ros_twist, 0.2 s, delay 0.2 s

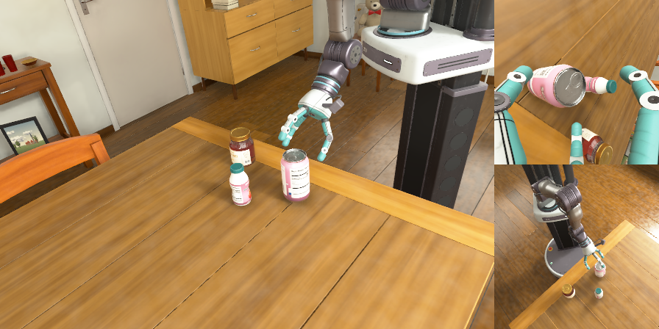R 434 215 140, 63 36 -69, 73 -58 37, 105, tips 0 -60 123, 51 30 124, -51 30 124. Camera 643 865 563, -12 -82 -56, -97 22 -12

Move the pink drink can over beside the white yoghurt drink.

twist: {linear: {x: 0.019, y: 0.016, z: -0.075}, angular: {x: -0.04, y: 0.05, z: -0.01}}
gripper: {position: 0.090}
thumb: {thumb_x: 0.000, thumb_y: 0.023, thumb_z: 0.003}
index: {index_x: -0.023, index_y: -0.014, index_z: 0.003}
middle: {middle_x: 0.023, middle_y: -0.014, middle_z: 0.003}
